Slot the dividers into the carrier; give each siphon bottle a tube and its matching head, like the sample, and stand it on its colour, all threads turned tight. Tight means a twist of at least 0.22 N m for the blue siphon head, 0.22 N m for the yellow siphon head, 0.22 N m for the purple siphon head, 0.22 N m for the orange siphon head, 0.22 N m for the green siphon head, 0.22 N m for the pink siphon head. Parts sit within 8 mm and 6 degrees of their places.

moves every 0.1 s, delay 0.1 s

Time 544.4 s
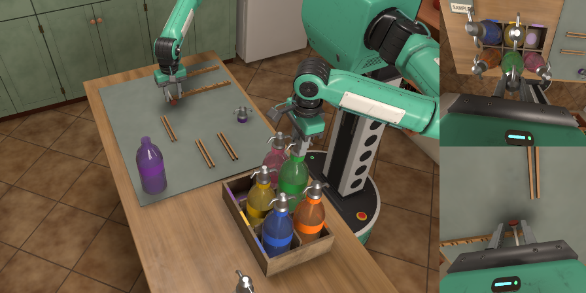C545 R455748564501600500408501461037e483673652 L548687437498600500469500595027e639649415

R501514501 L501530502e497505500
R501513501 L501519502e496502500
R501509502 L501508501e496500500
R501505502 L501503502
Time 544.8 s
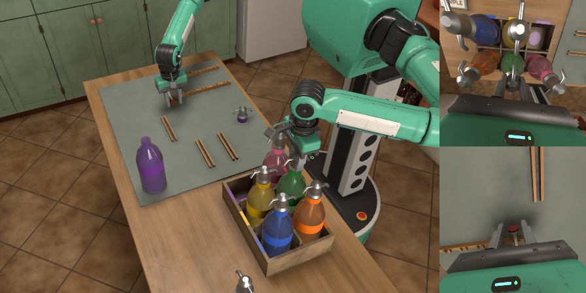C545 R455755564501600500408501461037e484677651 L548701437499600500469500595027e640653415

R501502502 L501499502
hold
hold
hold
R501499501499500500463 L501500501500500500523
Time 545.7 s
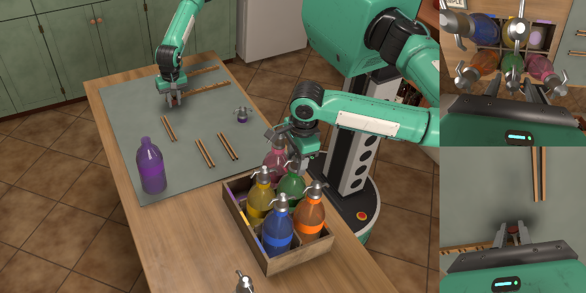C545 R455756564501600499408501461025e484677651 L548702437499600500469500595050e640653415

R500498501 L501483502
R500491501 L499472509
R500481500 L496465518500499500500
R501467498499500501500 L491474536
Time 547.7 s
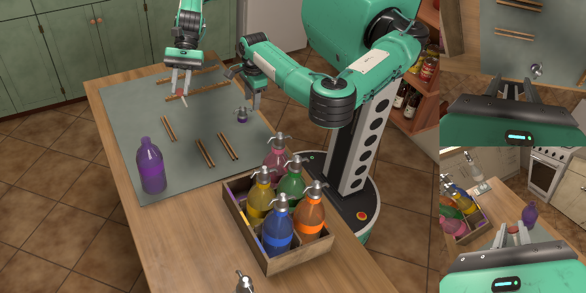C545 R472684490487557419401496513025e480670627 L525722525500600499462501592050e563652442

R507478476490505500500 L488531547e466520540
R503489489495503500500 L490522538
R502495496497502500500 L493512526
L498505513
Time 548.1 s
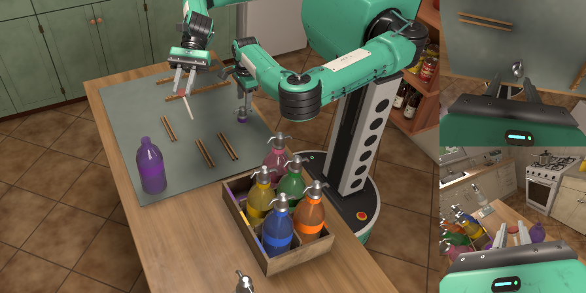C545 R475675479481543412402500521025e481672618 L520734542500600499461500592050e549660458

hold
hold
hold
hold
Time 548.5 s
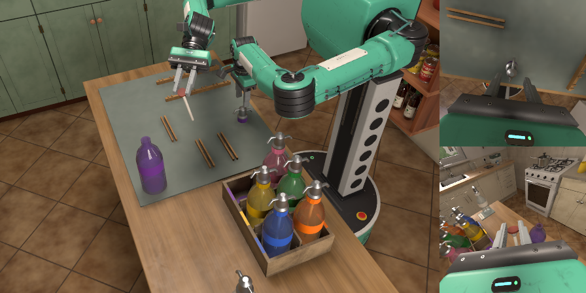C545 R475674478480542411403501522025e481673618 L519737547499600500461500592050e548662461

hold
L501499499
L500500498
hold
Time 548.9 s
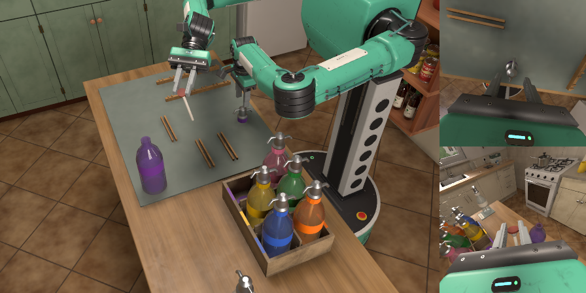C545 R475674478480542411403501522025e481673618 L519737547499600500461500592050e548662461

L501499500
hold
hold
R495492497497500501500
R487483493492500502500
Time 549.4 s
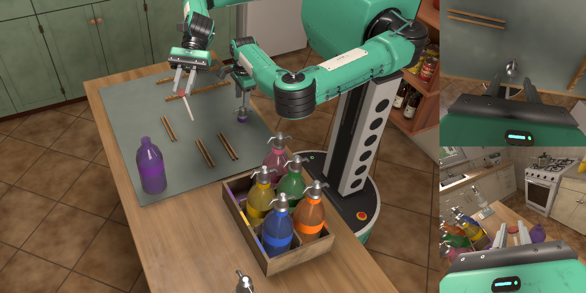C545 R474674478480541411403501522025e481673618 L519737547499600500461500592050e548662461

R477472487486500503500
R468463483480500505500e502505490
R464457481478500506500e503504486
R464459481479500505500e503500480
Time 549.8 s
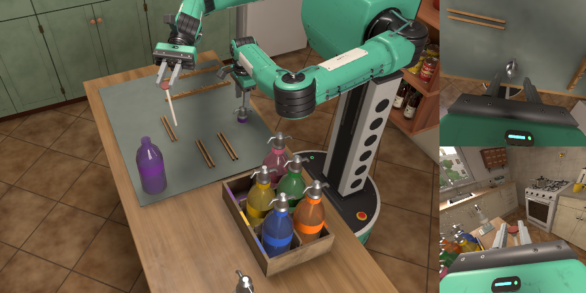C545 R463661472479519404402501522025e482675615 L519737547499600500461500592050e548662461

R468473483485500503500e502492481
R473489486491500502500e501484485
R481500491496501501500e500483489
R489508495
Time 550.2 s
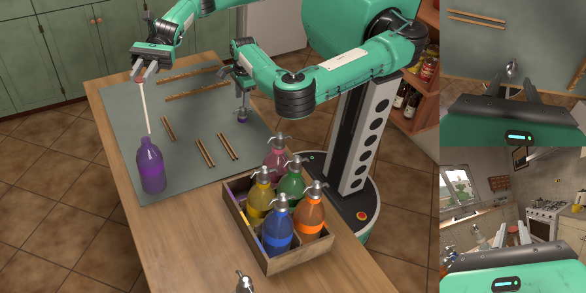C545 R451652465479501402402501521025e482671609 L519737547499600500461500592050e548662461

R496511498
R500511500
R503509501
R503506501
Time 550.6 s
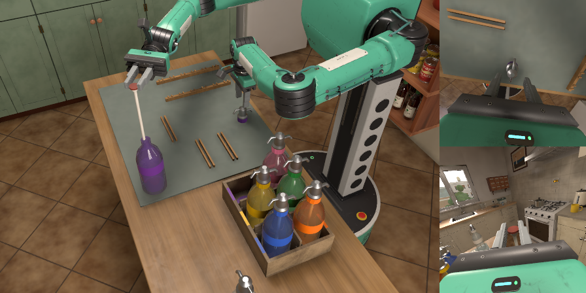C545 R447657464478500402402501522025e483670607 L519737547499600500461500592050e548662461

hold
hold
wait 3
R505499500
hold
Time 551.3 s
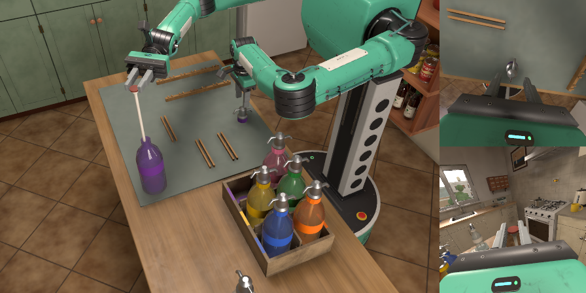C545 R447658464478500402402501522025e483671607 L519737547499600500461500592050e548662461

hold
hold
R504507500 L502502500
R504518500 L502505501
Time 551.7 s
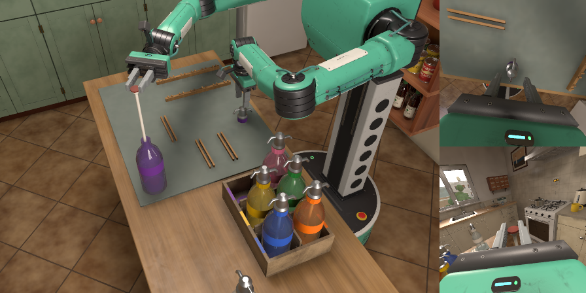C545 R447658464478500402402501522025e483672607 L519737547499600500461500592050e548662461

R503533501 L502509501
R502546501 L502513501
R503554501 L503516500
R504555500 L503517500500500501500
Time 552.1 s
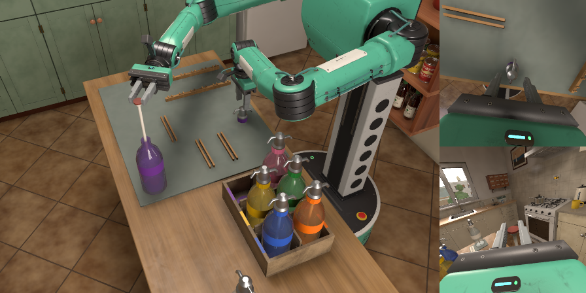C545 R447671464478500402402501522025e484680607 L519741547499600500461500592050e548664461

R503554500 L502517500
R503551500 L502516501
R503540501 L501514500
R503527501 L501511500
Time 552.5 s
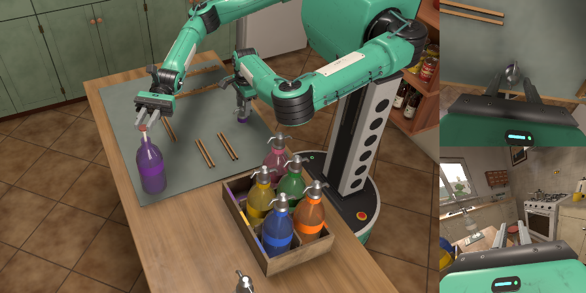C545 R447694463478499403403501522025e486688607 L520748547498600500461499592050e548669462

R503516501 L501507500
R503508500 L501504500
R503503500 L501502500
hold
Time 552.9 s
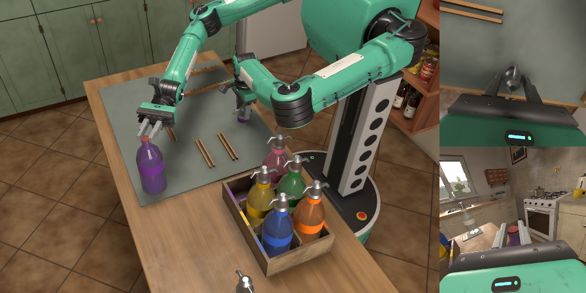C545 R447703464478499403403501522025e487690606 L519752547498600500461500592050e548671462

hold
hold
hold
R503502500501500500540 L501499500500500500460
R503501500501500500540 L501499500500500500460
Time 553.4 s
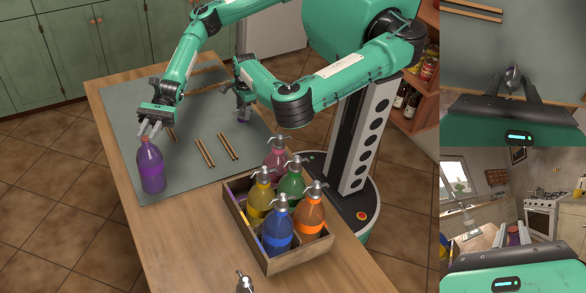C545 R447703464478499403403501522025e487690606 L520752547498600500461500592048e548671462

R502500500500500500540 L501499500500500500463
R501500500500500499540
R501498500500500499532 L500501500
L500500500
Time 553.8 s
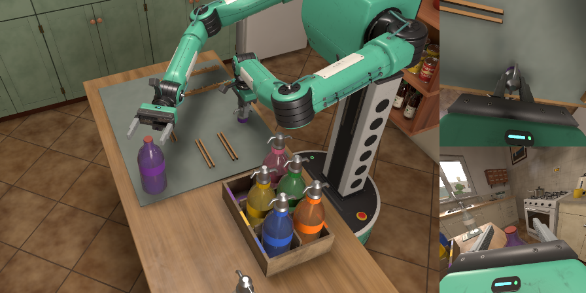C545 R447703463478499403403501522089e487690606 L520752547498600500461500592027e548671462

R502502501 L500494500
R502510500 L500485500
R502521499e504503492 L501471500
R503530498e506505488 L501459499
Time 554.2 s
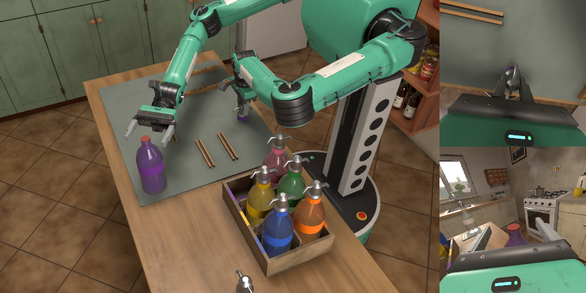C545 R447706463478499403403502522100e487690605 L519748547498600500461500592027e548670462

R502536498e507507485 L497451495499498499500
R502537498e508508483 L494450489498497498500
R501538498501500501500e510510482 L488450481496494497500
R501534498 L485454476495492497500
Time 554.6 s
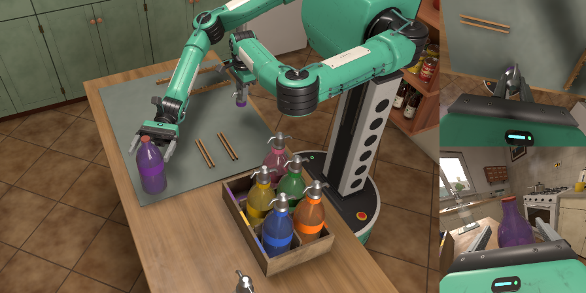C545 R447722462478499402402501522100e490694601 L517728543500600498458502591027e549658459

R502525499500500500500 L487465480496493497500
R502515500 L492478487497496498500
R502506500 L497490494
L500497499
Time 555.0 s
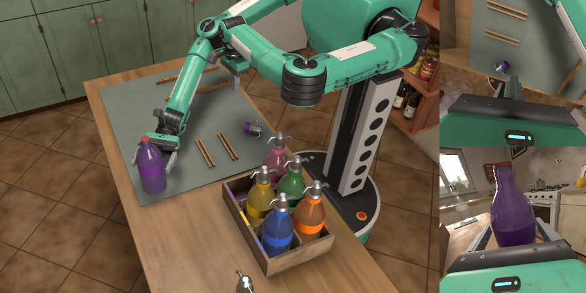C545 R447731461478499402402501522100e493697596 L512715536504600493450508586000e551649457

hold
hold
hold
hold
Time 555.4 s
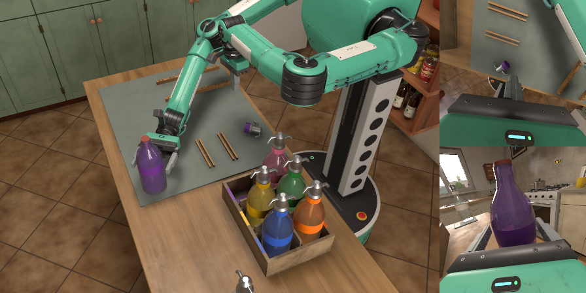C545 R447731461478499402402501522100e493698595 L512714536504600492451509586000e551648457

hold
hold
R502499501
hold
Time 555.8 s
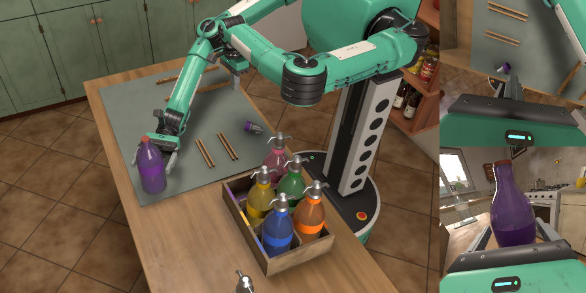C545 R447731461478499402402501522100e493697595 L512715536504600492451509586000e551648457

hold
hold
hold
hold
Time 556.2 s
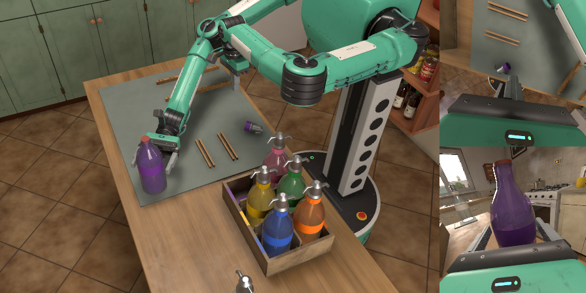C545 R447731461478499402402501522100e493698595 L512715536504600492451509586000e551648457

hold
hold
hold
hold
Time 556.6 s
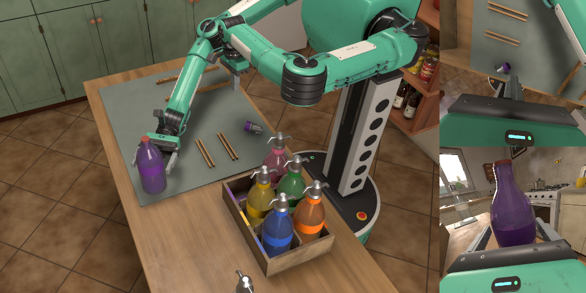C545 R447732461478499402402501522100e493698595 L512715536504600492451509586000e551648457

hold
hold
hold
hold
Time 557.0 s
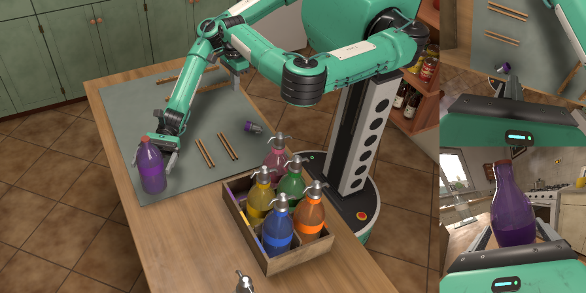C545 R447732461478499402402501522100e493698595 L512715536504600492451509586000e551648457

hold
R503498508501500500500 L503493496500500500540
R505497517503500500500 L506485490500500500540
R508496530505500499500 L510474482500500500540
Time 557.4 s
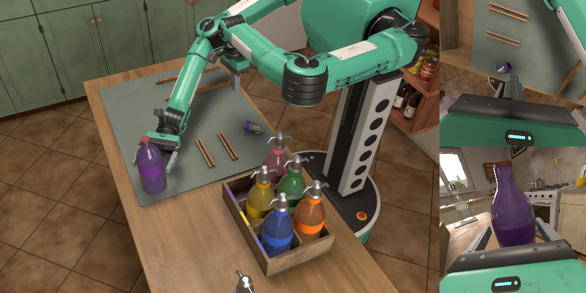C545 R447731462478500402402501522100e493698597 L512714535504600492451509586000e551648457

R512495539507500498500 L513466475500500500529
R515495545510499497500 L514462468
R519494544514498497500 L514464464501501500500
R525493540519496497500 L514467461502502501500
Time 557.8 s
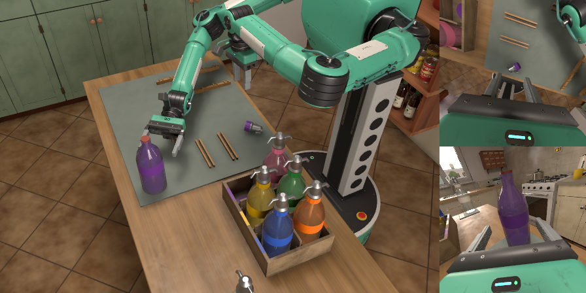C545 R452730480478513403402501522100e489700618 L517699523504600493451508587050e560641447

R530492536523495497500e493486535 L514470458502502501500
R532489531524494497500 L513474455502502501500
R532490531526494497500 L513477454503503502500
R533491530526493497500 L512480454503503502500
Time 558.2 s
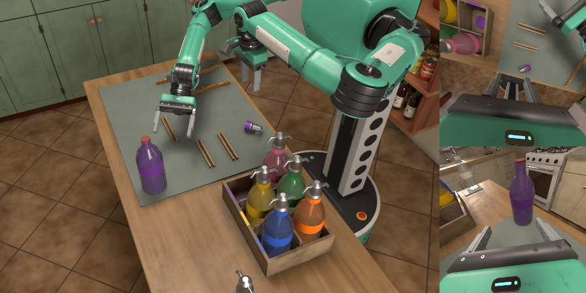C545 R461727493485541410401499516100e487697635 L522688507502600496453505588050e577638434

R534492530526492498500 L512482457502503502500e539501479
R534495530525489500500 L509486468502503501500e529500486
R535498528523487501500 L506490480
R535502525521484503500 L503495491
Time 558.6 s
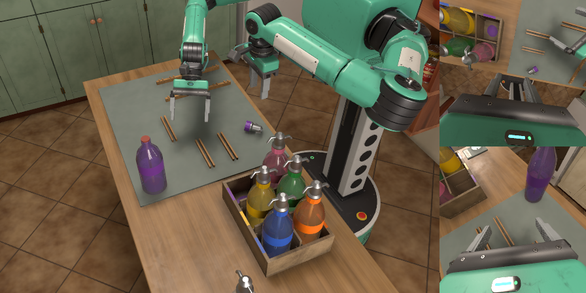C545 R477724508496574433400496501100e483682639 L527680488499600500457499590050e593638425

R534505522519482505500 L501498498
R534508519517480507500
R533509516515479507500
R532510514513478508500e498488482 L501499501500500501500
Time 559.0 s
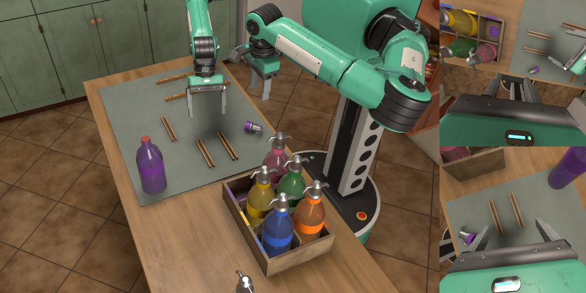C545 R491727517504589454404490473100e481674636 L527680486499600500457500590050e595638424

R532511513512477508500e498488482
R530510512512478508500
R530511513512478508500
R529511513511477508500
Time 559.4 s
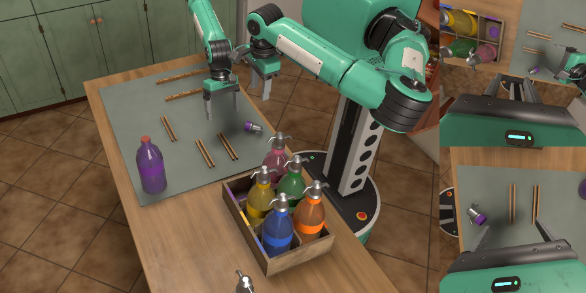C545 R504732522505596473420487442100e480669629 L527680486498600500457499590050e596638424

R530511513511477508500
R529510512511478508500
R529510512511478508500
R528510512511478508500
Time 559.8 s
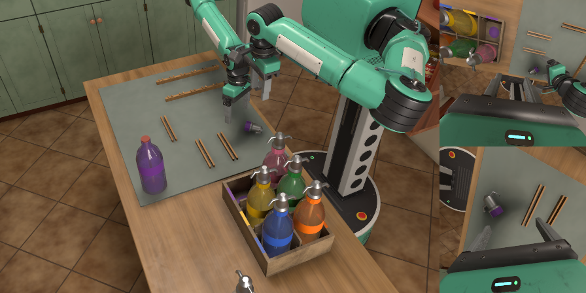C545 R516737527499599489445490417100e480666619 L527680486498600500457499590050e596638424

R527509512511479508500
R521507509508484506500
R515504507505489503500
R507502504503495501500
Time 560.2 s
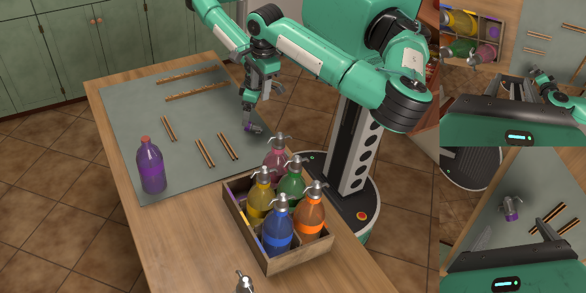C545 R525741531490600500469497405100e482664608 L527680486498600500457499590050e596638424

hold
R501499501500500500500
R501499501
hold
hold
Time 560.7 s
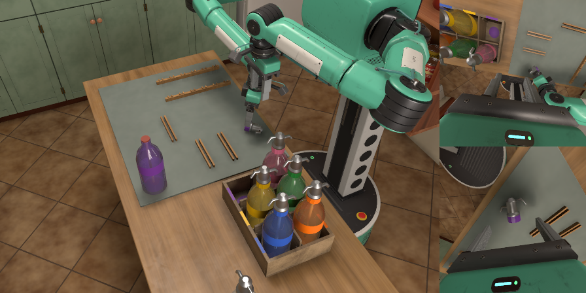C545 R527741532489599503473500404100e483664605 L527680486498600500457499590050e596638424

R499499502 L501499502
R498500502
L500499503
hold
hold
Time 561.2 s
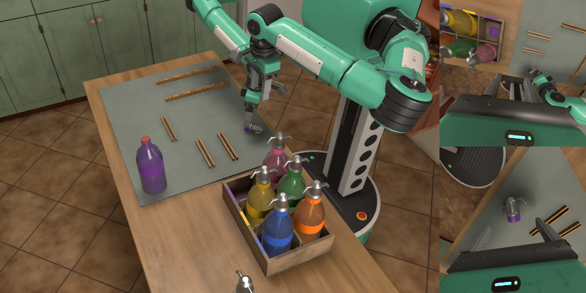C545 R526742532489599503473500404100e482664606 L527680486498600500457499590050e595638424

L501499501
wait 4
R501500501500500500460
R501501501500500500460
R501504501500500501462
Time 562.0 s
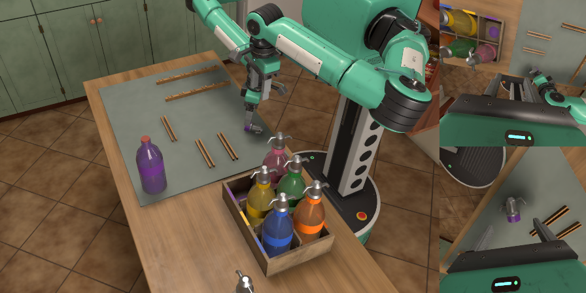C545 R526742532489599503473500404079e482664606 L527680487498600500457499590050e595638424

R500507500
R500511500500500501500
R500516500500501501500
R500518501500501501500
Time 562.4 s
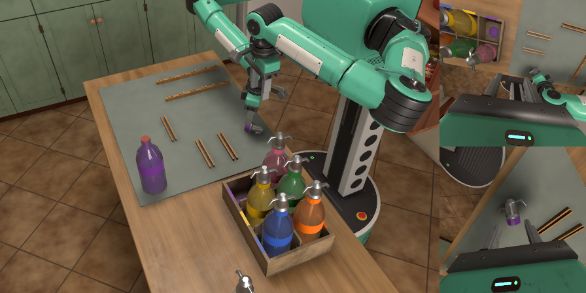C545 R526746532488599503473500404052e483666605 L527680487498600500457499590050e595638424

R499518501
R498517502
R498516502e501506499
R499513502e501505499
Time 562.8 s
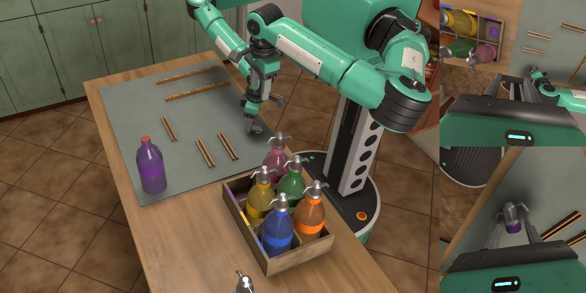C545 R525754532488599503472500404052e483670604 L527680487498600500457499590050e595638424

R500509501
R500505501
R500502501
hold
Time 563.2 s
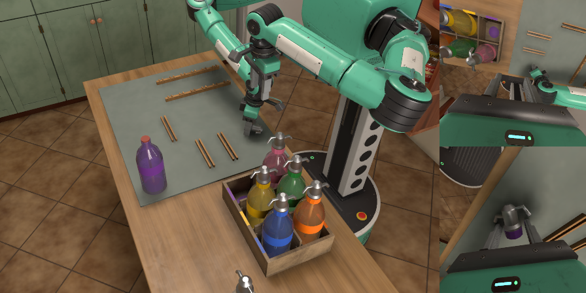C545 R525757532488599503472499404052e484672604 L527680487498600500457499590050e595638424

hold
hold
R501500501500500500460
R501500501500500500460
R500499502500500500460
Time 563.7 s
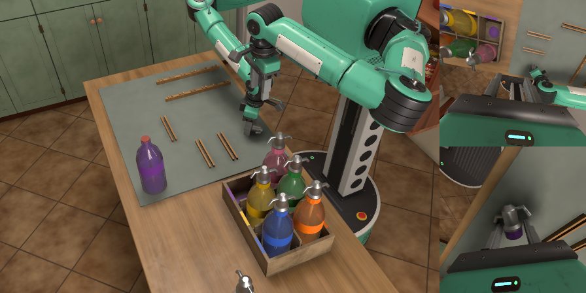C545 R525758532488599503472500404038e484672604 L527680487498600500457499590050e595638424

R500499502500500500490
R500496501500500500490
R499490501500500500490
R496481501
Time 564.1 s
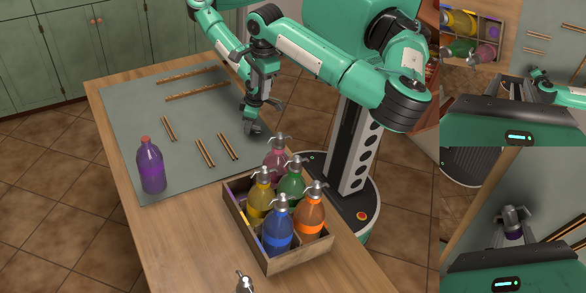C545 R525757532488599503472500404037e484672604 L527680487498600500457499590050e595638424

R493471501499500500500
R491466502496502497500
R488467502491505492500
R487473502488508488500
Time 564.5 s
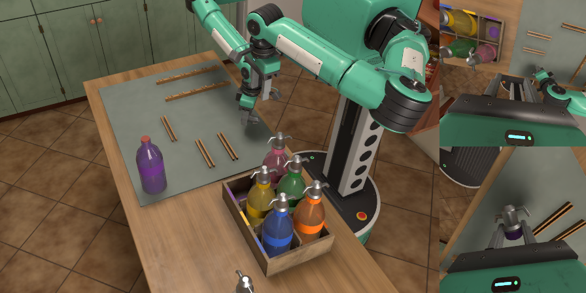C545 R521745532491600499470497405037e482666608 L527680486498600500457499590050e595638424

R487478502486509486500
R488482501485509486500
R488483501484509486500
R488483500484509486500
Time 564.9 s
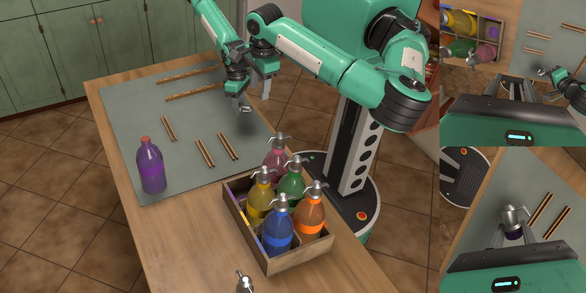C545 R516736532509597479456485411037e480667628 L527680487498600500457499590050e595638424

R488483500484510485500
R489484500485510485500 L498500505500501500500
R489486501485509485500 L494501511500504500500
R489487501485509486500 L486502520499508500500
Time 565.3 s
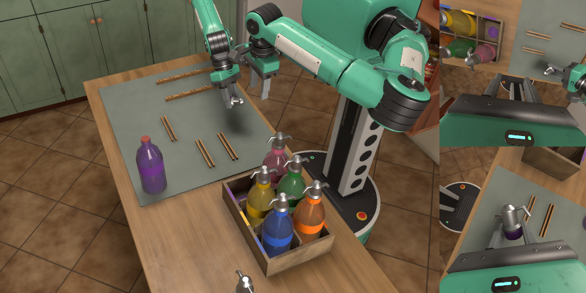C545 R511729531525586455440478423037e482673646 L526680488498600500458499591050e595638424

R489488500484509486500e511517530 L477504531499513500500
R489489500484509486500e512519526 L471505538500516500500
R489491500484509485500e513521524 L469506541500517500500
R489491500484509485500 L469505541500517500500
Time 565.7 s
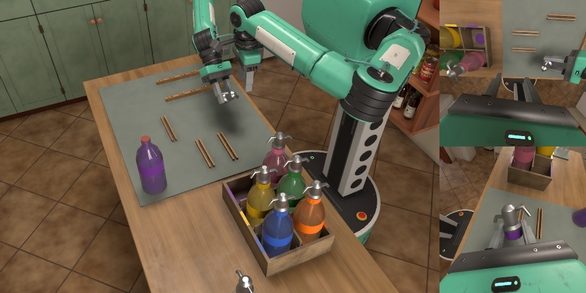C545 R505724531534567434426476438037e487680660 L516682501499600500477500597050e581638431

R489490500485510485500 L470505541500517501500
R489490500485510486500 L470506540500516501500
R490490499484509486500 L471508540500515501500
R489490500484509486500 L473511536500513500500
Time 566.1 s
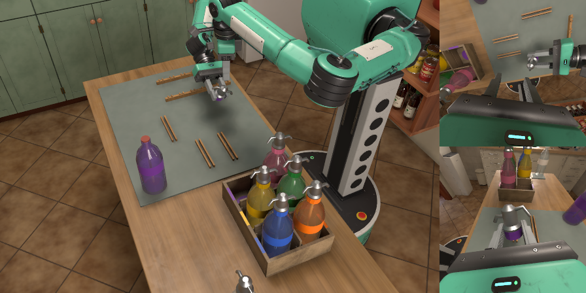C545 R500720531535542416413481454037e493690669 L502685518499600500501500600050e564639445

R488490500484509485500 L477515532500509500500
R488490500485509486500 L482519527500505501500
R489490500485509486500 L487521522
R491491500487508488500 L491518516
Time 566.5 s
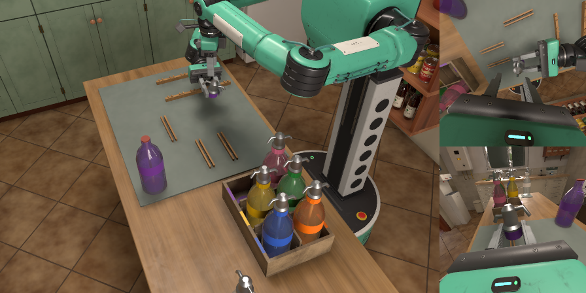C545 R494717531530515406405492469037e502704673 L492692532499600499513501599050e552642458

R493494500491506491500 L494513511
R496496500495504495500 L497507506
hold
R502499499499500500500
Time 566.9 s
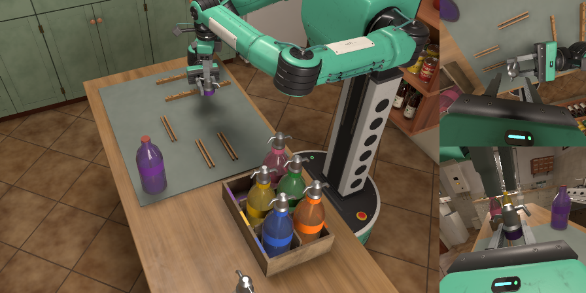C545 R491715532523500403403501477037e509713674 L490697536499600499513501599050e548645463

hold
hold
L501499500
hold
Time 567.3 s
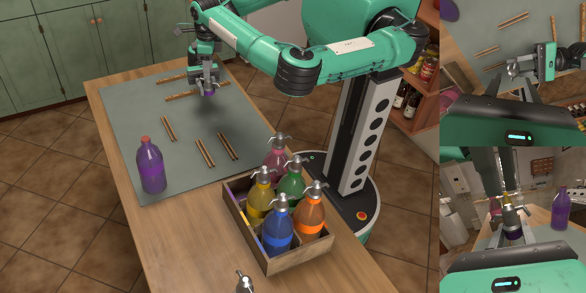C545 R491715532523500403403500477037e510714674 L490697536499600500513501599050e548645463

R502498498
hold
hold
hold
